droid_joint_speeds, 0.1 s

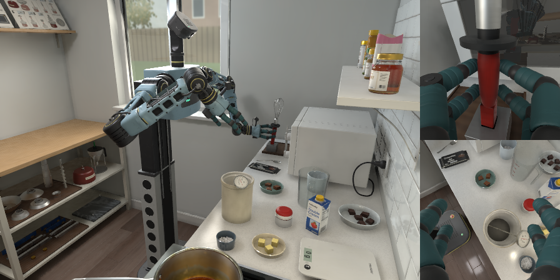R joints 2 67 24 123 104 -87 64, 419 -280 371, 35 57 -74, 85 -53 0, 99, tips 19 -58 131, 19 58 131, -19 58 131, -19 -58 131. L joints 32 78 -95 108 -58 -74 -137, 449 432 128, 96 29 -7, 28 -95 -16, 18, tips 18 16 130, 19 -19 130, -19 -18 131, -19 15 130. Torso joints 888. Base. Camera 739 -1215 650, -37 87 -33, 92 39 -1

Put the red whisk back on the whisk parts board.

[-0.01, -0.01, 0.01, 0.00, 0.00, -0.01, 0.00, 0.11, 0.000, 0.000, 0.000, 0.000, 0.000, 0.000, 0.000, 0.000, 0.000, 0.000, 0.000, 0.000, -0.08, -0.08, -0.02, -0.15, -0.17, -0.17, 0.37, 0.97, 0.000, 0.000, 0.000, 0.000, 0.000, 0.000, 0.000, 0.000, 0.000, 0.000, 0.000, 0.000, 0.000, 0.000, 0.000, 0.00]
